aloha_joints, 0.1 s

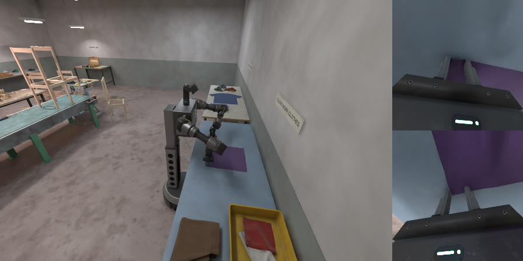R joints 76 26 -124 125 -62 -33 96, 317 -204 13, 1 0 -100, 100 -3 1, 33. L joints 76 24 -123 123 -62 -32 94, 325 190 13, 0 0 -100, 100 -2 0, 33. Torso joints 813. Base. Camera 372 -1493 1180, -13 85 -50, 99 16 2
[1.324, 0.418, -2.149, 2.146, -1.091, -0.552, 1.635, 0.30, 1.319, 0.455, -2.163, 2.176, -1.084, -0.581, 1.672, 0.30, 0.813, 0.000, 0.000, 0.000]

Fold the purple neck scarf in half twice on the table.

[1.317, 0.415, -2.153, 2.152, -1.092, -0.561, 1.639, 0.27, 1.313, 0.457, -2.166, 2.181, -1.084, -0.582, 1.674, 0.27, 0.813, 0.000, 0.000, 0.000]
